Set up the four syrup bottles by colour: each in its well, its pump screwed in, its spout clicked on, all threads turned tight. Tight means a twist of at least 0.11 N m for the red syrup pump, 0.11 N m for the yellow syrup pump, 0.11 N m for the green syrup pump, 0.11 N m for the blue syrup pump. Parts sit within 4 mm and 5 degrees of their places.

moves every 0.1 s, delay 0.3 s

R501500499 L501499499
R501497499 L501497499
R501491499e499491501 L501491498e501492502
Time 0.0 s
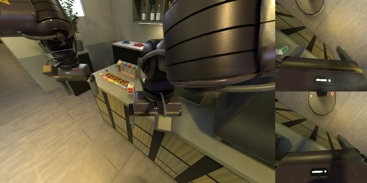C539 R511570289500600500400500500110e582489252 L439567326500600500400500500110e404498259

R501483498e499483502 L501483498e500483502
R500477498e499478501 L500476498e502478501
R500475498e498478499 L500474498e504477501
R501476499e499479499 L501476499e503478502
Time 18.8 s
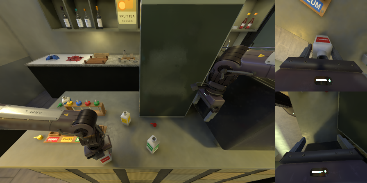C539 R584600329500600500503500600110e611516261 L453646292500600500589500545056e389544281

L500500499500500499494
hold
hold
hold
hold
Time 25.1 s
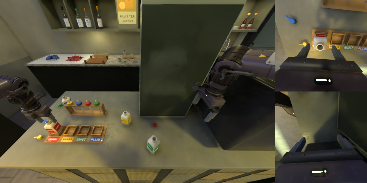C539 R584600329500600500503500600110e612516260 L359628332500600500600500498076e375546261

L554499507499504500500
L554500507500504499500
L554499508500504499500
L554499507500504500500
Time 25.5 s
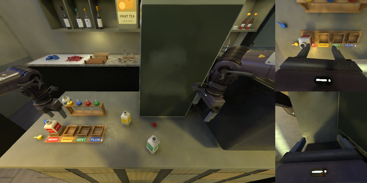C539 R584600329500600500503500600110e612516260 L380621335500600500600500490076e376541262

L555499508501504500500e519486523
L555499508500504499500e523483525
L554498508500504499500e524489526
L554499508500504500500
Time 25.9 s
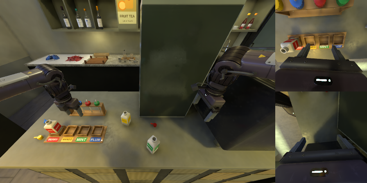C539 R584600329500600500503500600110e612516260 L404621339500600500599500484076e381540269

L553499507500504500500
L554499507500504499500
L554499508500504499500e534492525
L553500508501504500500e539489524
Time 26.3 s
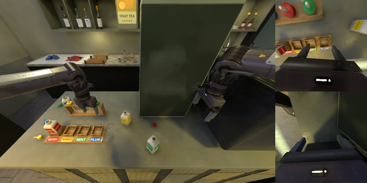C539 R584600329500600500503500600110e612516260 L428621343499600500598501478076e390534279

L553499508501504500500e540493522
L553500507500504499500
L551502507500504499500
L547506507500505500500
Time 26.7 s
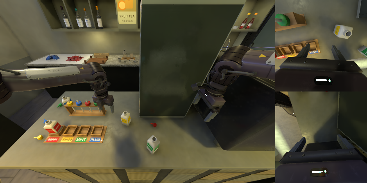C539 R584600329500600500503500600110e612516260 L452621347500600500596501472076e404531290

L534513505501504500500
L519517502501503500500
L506512500
L500505499
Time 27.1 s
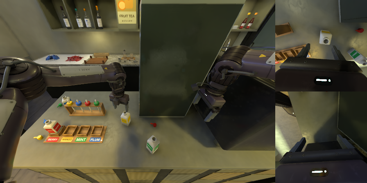C539 R584600329500600500503500600110e611516260 L474623350500600500594500466076e422532298

L498501499
hold
hold
hold
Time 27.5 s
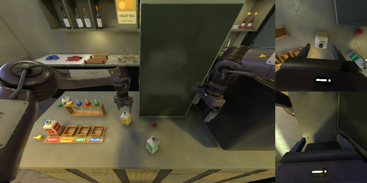C539 R584600329500600500503500600110e611516260 L477628351500600500593500464076e426535300

hold
hold
R498499499 L497499498
R496499499 L496500498
